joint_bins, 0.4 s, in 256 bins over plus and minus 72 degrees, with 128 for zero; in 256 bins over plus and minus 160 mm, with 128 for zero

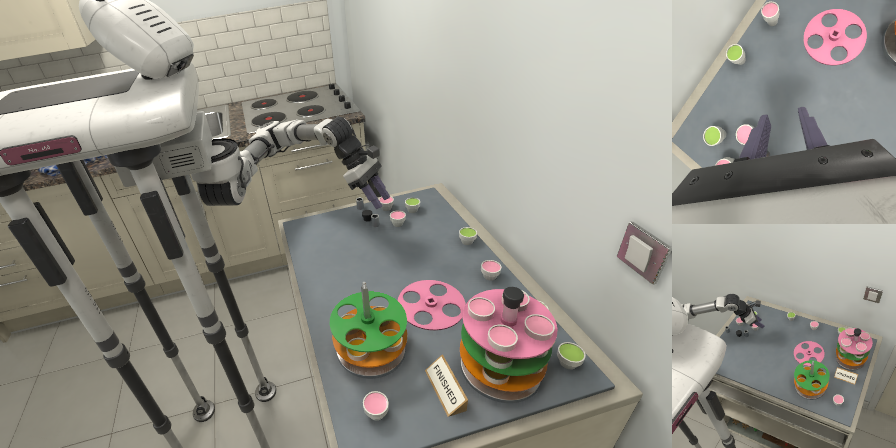R joints -68 84 73 135 94 75 -23, 655 -70 177, 39 -39 -84, -70 -71 1, 40. Torso joints 687. Base. Camera 372 -1018 808, 12 81 -58, 97 -23 -11

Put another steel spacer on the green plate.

108 118 137 120 128 125 159 92 128 128 128 128
